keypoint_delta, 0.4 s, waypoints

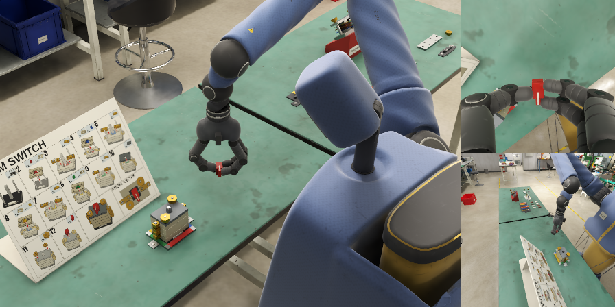R -32 1121 1358, 0 100 1, 100 0 0, 11, tips 0 -18 158, 15 16 160, -15 14 159. Base. Camera 1236, 0 62 79, 100 0 0

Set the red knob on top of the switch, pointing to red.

R419501421512500487485500508t500508496i500492497m500494497 B500500500
